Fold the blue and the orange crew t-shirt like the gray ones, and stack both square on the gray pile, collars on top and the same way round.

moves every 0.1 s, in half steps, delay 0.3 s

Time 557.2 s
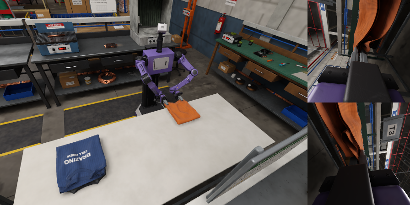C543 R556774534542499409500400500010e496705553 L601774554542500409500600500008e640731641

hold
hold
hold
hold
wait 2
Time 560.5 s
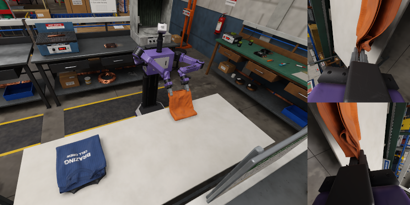C543 R559731525530569434529428437009e475646567 L605731546531569435471572563008e650700639

R504428493536500515500 L502428492533500515500
R503430495535500516500 L502426492533500515500
R505430496535498516500 L502426492533500515500
R504430498533498515500 L501428494533500515500
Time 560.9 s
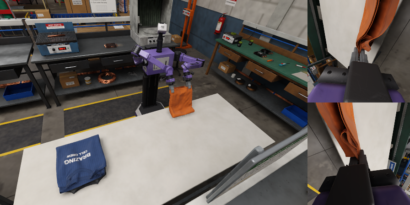C543 R560720524524581447534442426009e471644570 L606720545525582448465557574008e648693635

R504430498534498514500e527512491 L501428494533500515500
R504430498534500514500e536512491 L500430496533500515500
R502432497536500515500 L500430496533500515500
R501432498533500515500 L499432497531500514500
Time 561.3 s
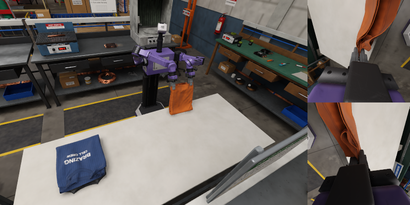C543 R561709522517591462538459417009e472644569 L606709544517591463462540583007e644685630

R503442499529500513500 L501440498527500514500
R502452501523498509500 L500452500522500511500
R501470503515500507500 L500468500
L499482502
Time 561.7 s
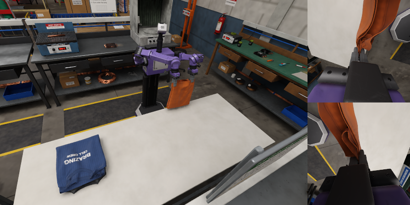C543 R561699522509597479541477412009e478646568 L606699543510598480459522588007e637675625

R499494502503500502500
hold
hold
hold
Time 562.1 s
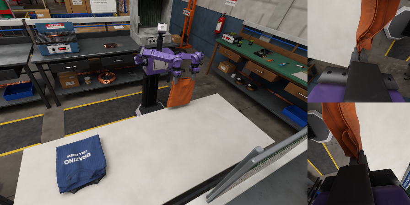C543 R561694522506599487541486410009e484646568 L606694543506599487458514590007e632670623

hold
hold
hold
hold
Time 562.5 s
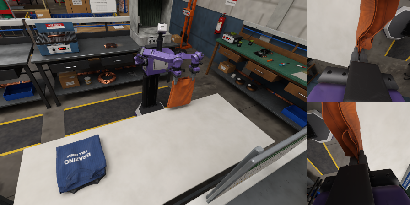C543 R561694522506599487542486410009e484646568 L606694543506599487458514590007e632669623

hold
hold
hold
hold
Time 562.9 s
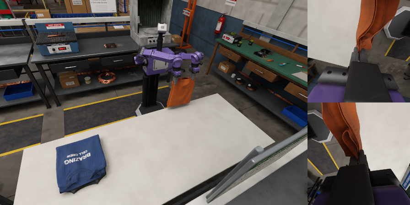C543 R561694522506599487542486410009e484646568 L606694543506599487458514590007e632669623

hold
hold
hold
hold
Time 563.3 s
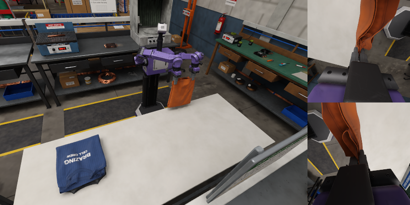C543 R561694522506599487542486410009e484646568 L606694543506599487458514590007e632669623

hold
hold
hold
hold
hold
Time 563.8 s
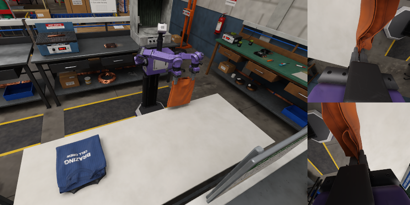C543 R561694522506599487542486410009e484646568 L606694543506599487458514590007e632669623

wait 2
R495494509502500501500 L495494509502500501500
R490488520503500502500 L490490520503500502500
R483480536506500501500 L483482536505500503500
R474474550508500502500 L476476551508500502500
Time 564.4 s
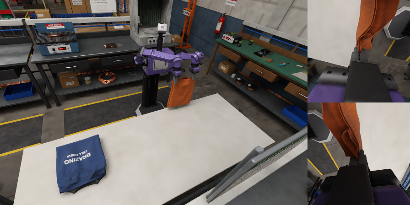C543 R561694522506599487542486410009e484646568 L606694543506599487458514590007e632669623

R471472559510500503500 L472472558508500502500
R469470563509500505500 L469470563510500503500
R469472563509500505500e466480517 L469472563510500503500
R469472563509500505500 L470472564509500505500
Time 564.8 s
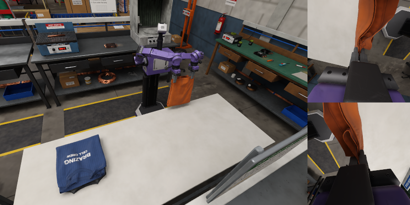C543 R559691527505599490542489410009e482644570 L604691548505599490458511590007e633668624

R469474563510500503500 L470474564509500505500
R468474565511500505500 L468474565510500503500
R468474565511500505500 L468474565510500503500
R468476565511500505500 L468476565510500503500
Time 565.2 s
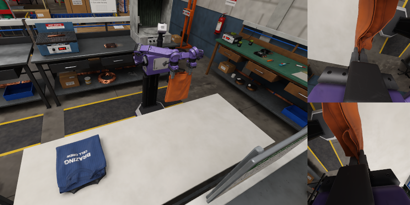C543 R554687537503600494542493409009e476641573 L599687558503600494458507591007e635665628

R468478565510500503500 L468476565510500503500e506480525
R468478565509500505500 L469478566510500506500e507476527
R468478565509500505500 L468480565510500503500e505472531
R468480565509500505500 L468480565509500505500e504472533
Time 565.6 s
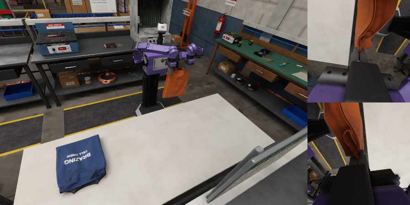C543 R549683546501600499542498409009e471638576 L594683567501600498458502591007e636663631

R468480565 L469480566508500502500e504474533
R468482565508500502500 L468480565507500504500e504480528
R468482565508500502500e466496514 L468482565508500502500e504484524
R467482566510500503500e465504504 L468482565508500502500e504484524
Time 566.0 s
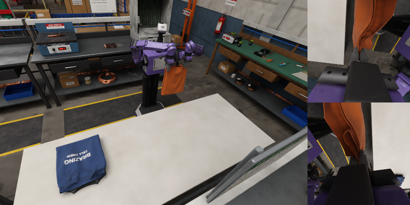C543 R544680556499600503542503409009e466635580 L589680577499600503458497591007e637659635

R467482566e464510497 L468484565508500502500e503482525
R467484566507498504500e466512494 L468484565507500504500e503486525
R467484566507500504500e469512493 L467484566507500504500e505490519
R467486566509500505500e471514494 L468484567507500504500
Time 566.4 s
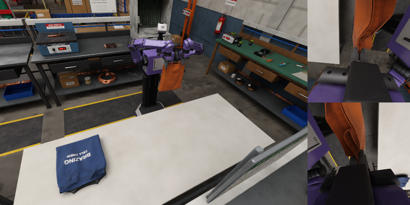C543 R539677566498600506542507409009e461634583 L584677587497600506458493590007e638656640

R467486566e472514492 L468486567508500502500e503492518
R468488565507500504500e474514493 L469488566508500502500e502488520
R473488556508500502500e478512494 L472490558e500488519
R477490545e484510495 L476492547505500503500
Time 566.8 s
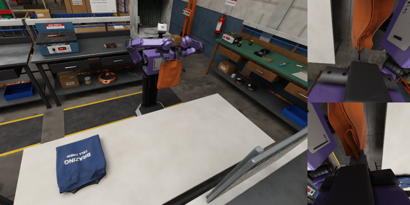C543 R533675578496599510542511410009e454636582 L579675598495599510458489590007e639654644

R485494528e490506497 L486494531
Re495504497
hold
hold
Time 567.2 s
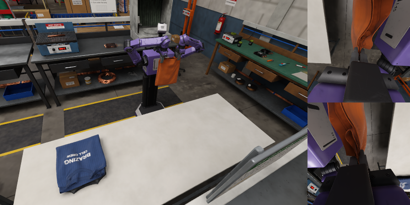C543 R530673585495599512541513410009e451638582 L575673606494599512458487590007e639653646

hold
hold
hold
R501498503
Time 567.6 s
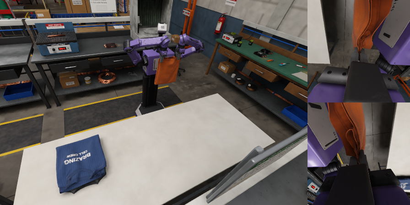C543 R529673586494599513541514410009e451638581 L575673607494599513458486590007e639653646

hold
hold
hold
hold
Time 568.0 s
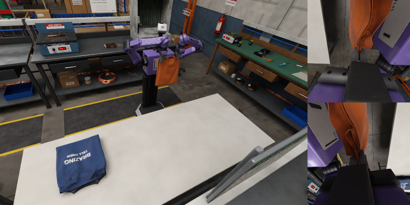C543 R529673586495599513541514410009e451638581 L575673607494599513458486590007e639653646

hold
hold
hold
hold
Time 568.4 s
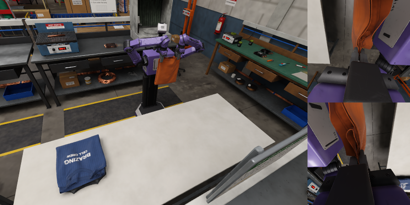C543 R529673586495599513541514410009e451638581 L575673607494599513458486590007e639653646

B500500499
B501500494
B502500486
B503500477
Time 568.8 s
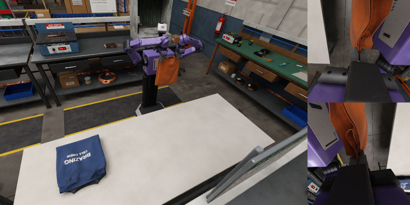C543 R529673586495599513541514410009e451638581 L575673607494599513458486590007e639653646

R497500498 L497500498 B504500469
B506500462
B507500454
B508500447
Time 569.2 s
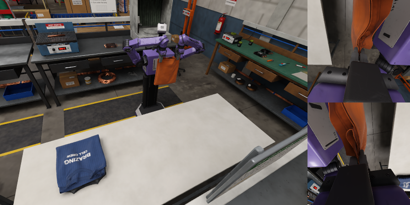C543 R526673585495599513537514408009e448638583 L573673604494599513462486592007e639653641

B509500441
B510499435
L498500499 B510499429
L498500499500502500500 B511499425
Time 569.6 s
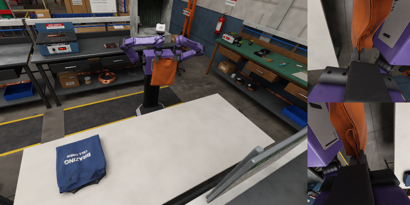C543 R516673582497599514524514404009e439638591 L565673595496599514475486596007e636653624

B511499422
B512499418
R499500502 B512499416
B513499414
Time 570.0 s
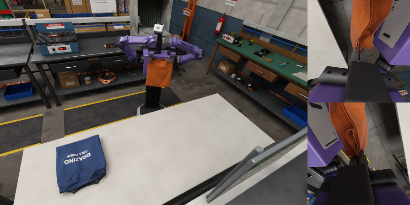C543 R501673581500599514504514401009e428638605 L551673583499599514496486599007e627653598

B513499413
B513499413
B513499414
L499498502 B513499415
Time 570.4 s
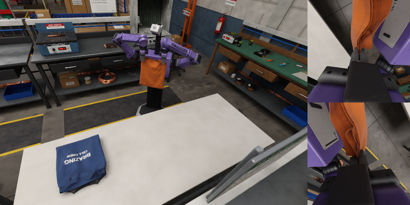C543 R483673584503599514480514403009e418638624 L532673573503599514521486597007e610653570

B512499418
B511499421
B511499425
B511499430
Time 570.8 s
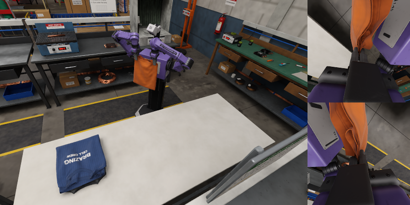C543 R466673591507599512457514411009e413638646 L511673568506599513544486589007e586653546

B510499436
L503500499 B508499442
B507499448
B507499455
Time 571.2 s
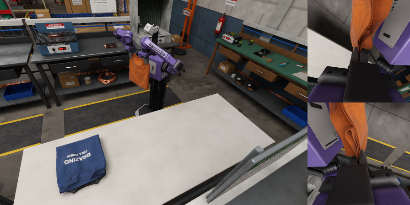C543 R454673600509599511439514422009e414638666 L493673569509599511562486577007e560653530

B506499462
R501498498 B504499470
B503500478
B502500486
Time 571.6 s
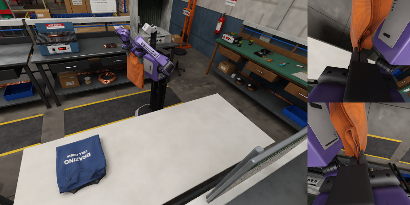C543 R446673608511599509428514432009e417638679 L480673571510599510572486568007e540653523

R503498499
L503500499 B503500499
B508500500
B514500500
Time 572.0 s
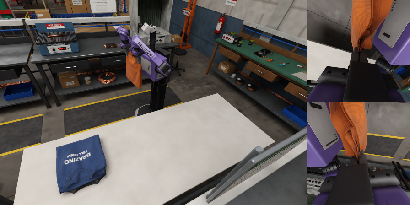C543 R444673611511599509424514436009e419638685 L476673572511599509576486563007e530653520

B519500501
B525500501
B530500501
B536500502
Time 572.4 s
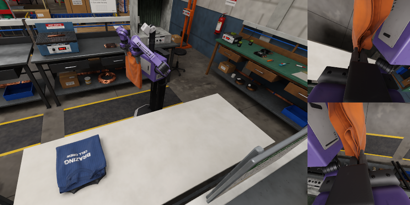C543 R441673609511599509424514437009e417638684 L473673570511599509576486563007e528653518

B541500502
B546500501
B550500500
B554500500
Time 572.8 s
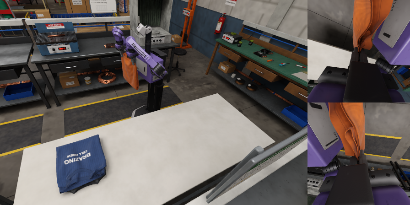C543 R431673600511599509424514436009e407638676 L463673562511599509576486563007e519653511

B558500500
B562500500
B566500500
B568500500
